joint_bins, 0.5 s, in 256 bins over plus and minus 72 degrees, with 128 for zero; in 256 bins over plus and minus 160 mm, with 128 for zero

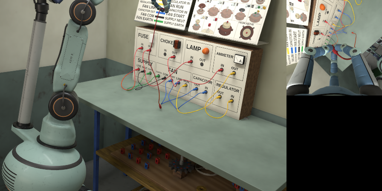R joints 34 -5 49 28 97 163, 425 -103 511, 55 8 -83, -84 9 -54, 7, tips 0 -12 144, 9 5 146, -11 6 146. Torso joints 101. Base. Camera -693 -1108 630, 67 66 -34, 72 -69 7

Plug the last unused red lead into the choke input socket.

109 107 205 165 54 139 0 128 127 128 128 128 128 129 128 128 128 128 128 128
